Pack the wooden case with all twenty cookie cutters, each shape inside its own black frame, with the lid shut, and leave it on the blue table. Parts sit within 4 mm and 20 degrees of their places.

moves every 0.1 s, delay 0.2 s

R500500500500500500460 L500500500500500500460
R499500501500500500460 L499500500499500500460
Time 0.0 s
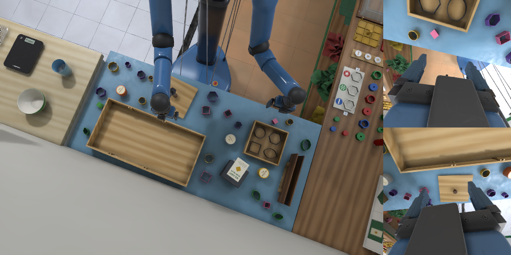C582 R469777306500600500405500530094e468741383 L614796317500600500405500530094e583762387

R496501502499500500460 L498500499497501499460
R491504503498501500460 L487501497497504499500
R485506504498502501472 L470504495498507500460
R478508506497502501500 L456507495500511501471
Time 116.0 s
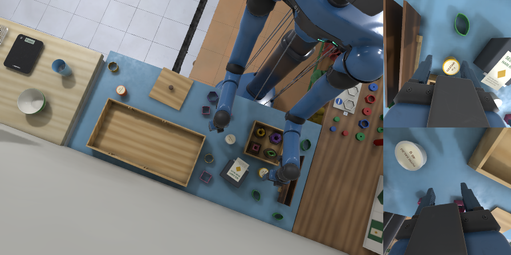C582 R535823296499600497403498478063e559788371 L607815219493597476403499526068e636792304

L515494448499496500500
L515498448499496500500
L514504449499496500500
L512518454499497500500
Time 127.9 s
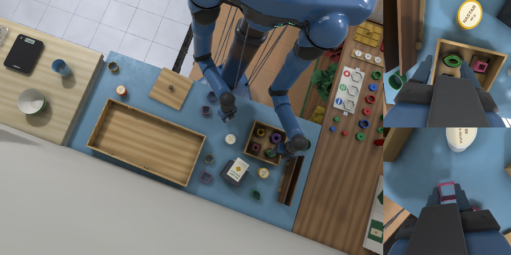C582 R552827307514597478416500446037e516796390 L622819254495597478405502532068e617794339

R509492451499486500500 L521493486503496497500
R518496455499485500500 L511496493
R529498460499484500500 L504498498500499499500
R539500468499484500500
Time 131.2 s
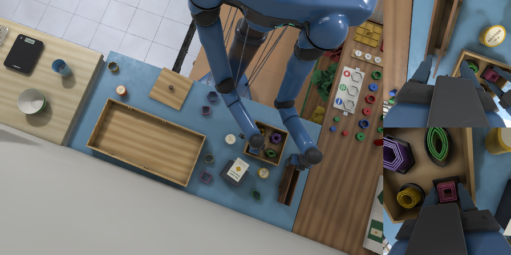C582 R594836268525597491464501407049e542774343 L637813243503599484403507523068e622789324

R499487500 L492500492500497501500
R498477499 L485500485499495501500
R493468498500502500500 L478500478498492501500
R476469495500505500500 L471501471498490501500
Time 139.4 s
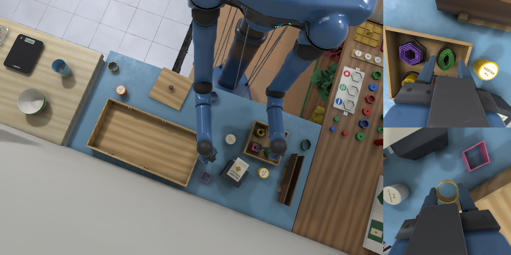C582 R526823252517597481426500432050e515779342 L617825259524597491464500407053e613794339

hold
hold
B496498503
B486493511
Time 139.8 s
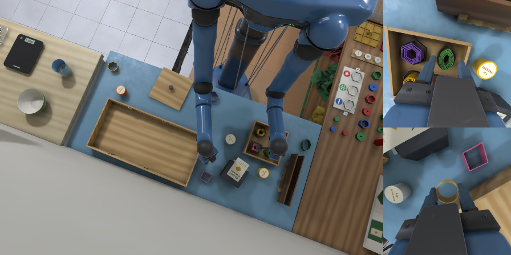C582 R526822252517597481426500432050e515779342 L617824259524597491464500407053e613794339

R500499502 B472487521
B460481529
B454478533
B455479533
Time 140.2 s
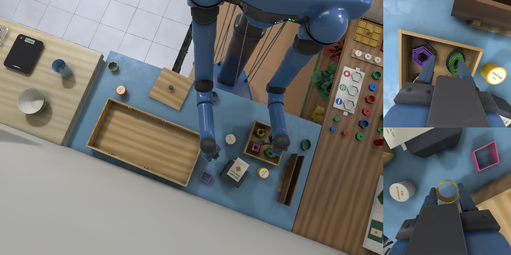C582 R531823258518597483430501429050e516779347 L622825269525597493468501405053e614794347

B462483528
B473488520
B489494510
hold
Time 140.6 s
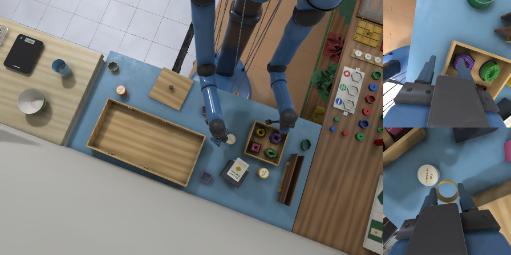C582 R542821278520597483436499423050e519779363 L631823298525596493477499403053e616794373

hold
hold
hold
hold
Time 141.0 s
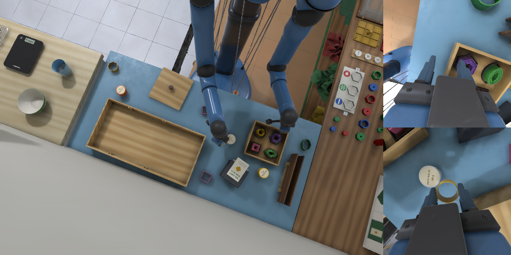C582 R543822277520597484437500422050e519779365 L632825297526597495478501402053e616794376

hold
hold
hold
hold
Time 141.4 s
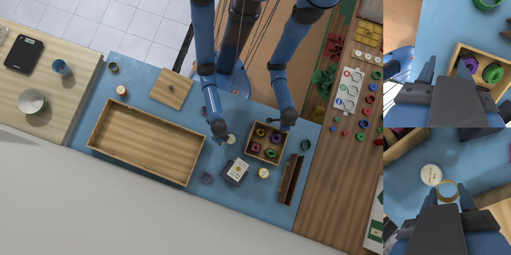C582 R543821278520597484437500422050e519779365 L632824298526597494478500402053e616794376

R506499502 L503499504500501501500
R514498504500501500500 L507498511499502503500
R526498507500503500500 L513498519498504507500
R537498508500504500500 L519497524497505509500
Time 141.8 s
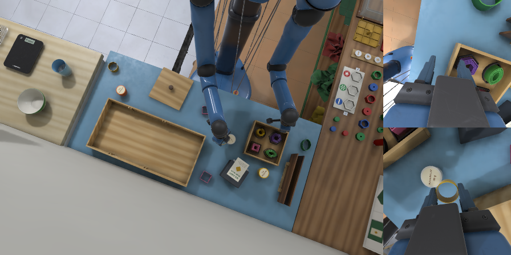C582 R545822278520597484437500422050e520779365 L633824299524597494477500403053e617794377

R546500509500505500500 L521497527497506510500
R552500510500505500500 L520498526498506509500
R553500511500505500500 L515499519499505507500
R553500511500505500500 L509499512499503504500
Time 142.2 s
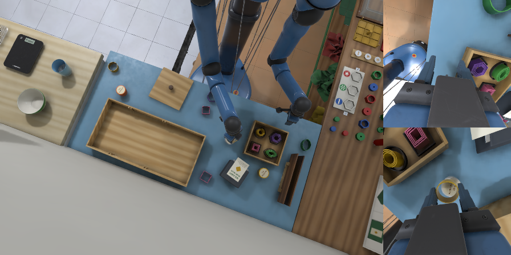C582 R562822282518597483432500427050e526778366 L641823309510599489470492405053e618796387

R553502510499505499500 L503499506500501502500
R552504510499505499500
R547506510500505500500
R541506509500504500500
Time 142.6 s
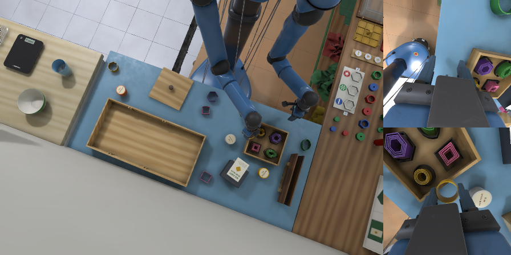C582 R586822286517597481426500433050e537776367 L644823314504599487467489406053e618796391

R529504506500503499500
R517502504
R507500502
hold
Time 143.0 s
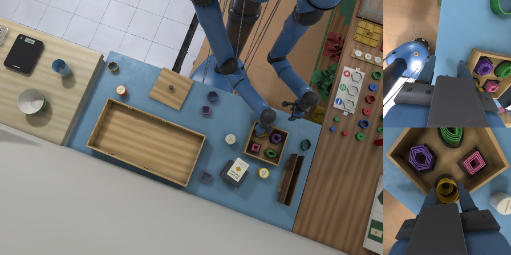C582 R602825289516597480422500437050e546771367 L644823314504599488467489406053e618796390

R499500500
hold
hold
hold
L501500501
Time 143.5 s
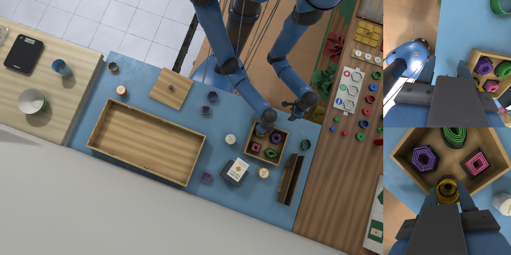C582 R603825290517597480423500437050e547771367 L644823314504599488467490406053e618796390

L502500501
hold
hold
hold
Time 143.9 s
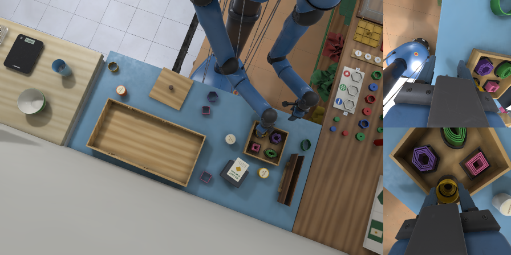C582 R603825290517597480423500437050e547771367 L645823314504599488467489406053e618796391

R500505501
R499511501
R499515501
R499515501
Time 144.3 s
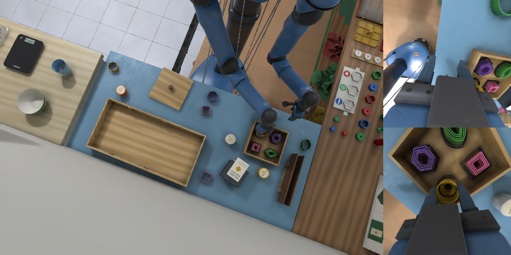C582 R603827290516597480423500437050e547771367 L645823314504599488467489406053e618796391

R500515500
R500514500
R500509500
R500505500
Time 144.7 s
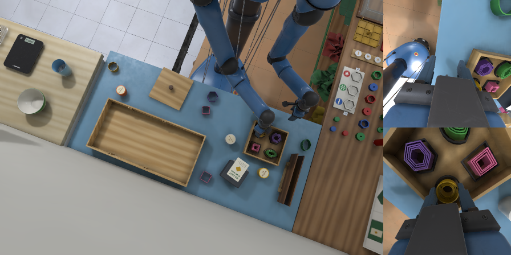C582 R603833290516597480423500437050e547771367 L645823314504599488467489406053e618796391

hold
hold
R500500501500500500513
hold
hold
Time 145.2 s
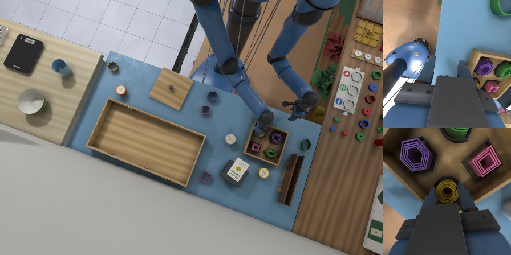C582 R603835290516597480423500437050e547771367 L645823314504599488467489406053e618796391

R500500500
R500499500 L499499500500500500516
R500494500 L495500501500502500500
R499488500 L490500503500505499500
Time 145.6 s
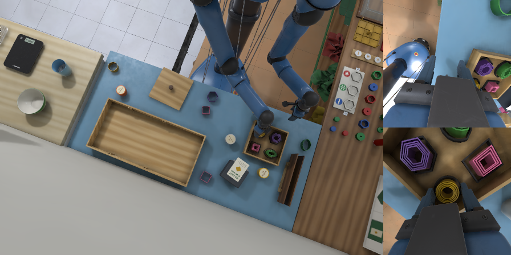C582 R603835290516597480423500437063e547771367 L645823314504599488467490406053e618796391

R497477501 L480501506500509499500
R491470504500501500500 L471502509500513499500
R474477512500504500500 L464502511500516498500
R458490520500506500507 L459502512500519498500
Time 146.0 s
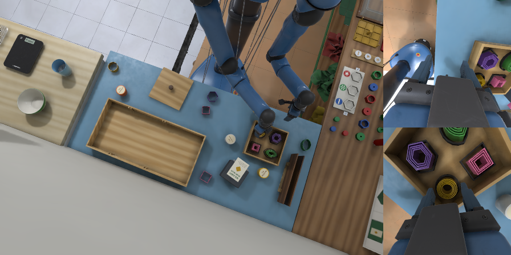C582 R602828290516597480422500437063e547772367 L638823316504599487457490410069e617796393

R450499523500506500500 L458502512499519498500
R449501523500506501500 L458502512499519498500
R449502523500506501500 L458503512500519498500
R449502523500507500500 L459503511500519499500
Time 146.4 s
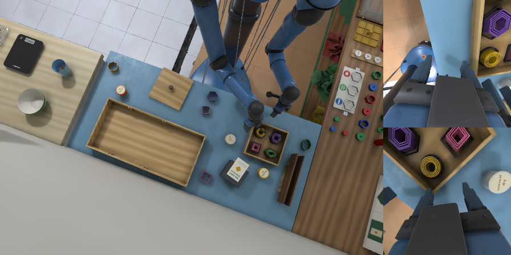C582 R584824299515596478417500444070e536782377 L621824321504599486434492426069e616796402

R449502523501507500500 L459503511499519499500
R449502524501506501500 L458503511499520499500
R449502524500506501500 L457503512499520499500
R449502523500507500500 L457502512499519499500
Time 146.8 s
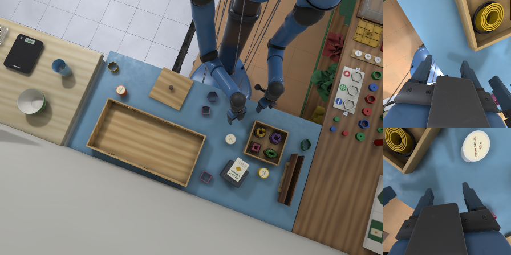C582 R561824309513596477412500452070e524791390 L602825326503599484415494448069e619795408

R449502523501507500500 L458502512499519499500
R450502523501506501500 L458503511498519499500
R450502523500506501500 L458503511498519499500
R449502523500507501500 L457503511499519499500
